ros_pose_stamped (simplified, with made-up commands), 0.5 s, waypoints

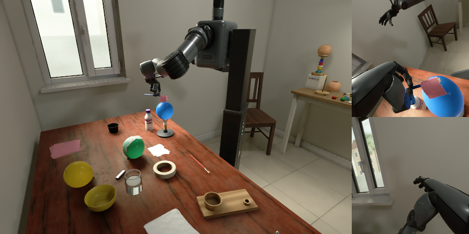R 533 -318 402, 67 48 -56, 72 -61 34, 96, tips 17 -36 107, 32 130 106, 6 131 107, -20 131 104. L 354 201 264, -4 0 -100, -37 93 1, 0, tips 17 -37 107, 24 -53 109, 6 -45 64, -14 -43 57. Base. Camera -357 1213 648, 45 -80 -40, -87 -49 -1
right_pose: {position: {x: 0.5325, y: -0.3177, z: 0.4024}, orientation: {x: -0.767, y: -0.439, z: -0.465, w: 0.044}}
right_gripper: {position: 0.0960}
right_thumb: {thumb_x: 0.0166, thumb_y: -0.0362, thumb_z: 0.1067}
right_index: {index_x: 0.0318, index_y: 0.1298, index_z: 0.1064}
right_middle: {middle_x: 0.0056, middle_y: 0.1310, middle_z: 0.1070}
right_ring: {ring_x: -0.0205, ring_y: 0.1306, ring_z: 0.1037}
left_pose: {position: {x: 0.3544, y: 0.2009, z: 0.2636}, orientation: {x: 0.189, y: -0.982, z: -0.003, w: 0.018}}
left_gripper: {position: 0.0000}
left_thumb: {thumb_x: 0.0170, thumb_y: -0.0369, thumb_z: 0.1069}
left_index: {index_x: 0.0244, index_y: -0.0525, index_z: 0.1086}
left_middle: {middle_x: 0.0056, middle_y: -0.0445, middle_z: 0.0635}
left_ring: {ring_x: -0.0136, ring_y: -0.0432, ring_z: 0.0571}
base: {forward: 0.0000, left: 0.0000, turn_left: 0.000}

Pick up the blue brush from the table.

right_pose: {position: {x: 0.5332, y: -0.3177, z: 0.4020}, orientation: {x: -0.767, y: -0.439, z: -0.465, w: 0.044}}
right_thumb: {thumb_x: 0.0162, thumb_y: -0.0371, thumb_z: 0.1051}
right_index: {index_x: 0.0317, index_y: 0.1294, index_z: 0.1066}
right_middle: {middle_x: 0.0056, middle_y: 0.1310, middle_z: 0.1069}
right_ring: {ring_x: -0.0201, ring_y: 0.1314, ring_z: 0.1036}
left_pose: {position: {x: 0.3491, y: 0.2010, z: 0.2358}, orientation: {x: 0.189, y: -0.982, z: -0.003, w: 0.007}}
left_gripper: {position: 0.0003}
left_thumb: {thumb_x: 0.0180, thumb_y: -0.0404, thumb_z: 0.1055}
left_index: {index_x: 0.0245, index_y: -0.0486, index_z: 0.1062}
left_middle: {middle_x: 0.0056, middle_y: -0.0446, middle_z: 0.0634}
left_ring: {ring_x: -0.0134, ring_y: -0.0424, ring_z: 0.0575}
